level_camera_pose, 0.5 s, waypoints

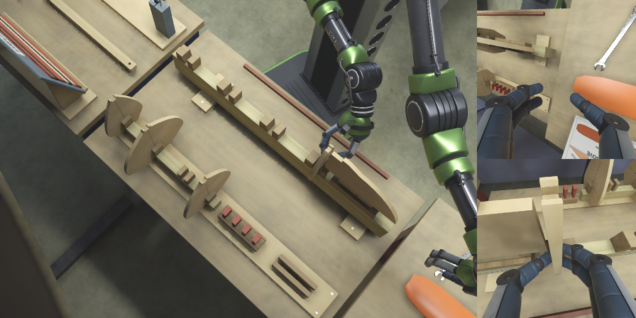R 252 1238 464, -51 75 -42, -69 -7 72, 7, tips 0 -13 144, 12 11 146, -12 11 146. L 489 1163 132, -31 91 28, 73 42 -54, 41, tips 0 29 146, 12 -29 147, -12 -29 147. Base. Camera 1424, -1 94 34, 100 1 0
R563809366449575458431493572007t500500500i500500500m500500500 L622791283469591528573542446041t500500500i500500500m500500500 B500500500

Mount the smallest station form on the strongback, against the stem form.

R566804371449575458431493572029t500487501i500514500m500513500 L622791283469591528573542446040i500501500m500501500 B500500499
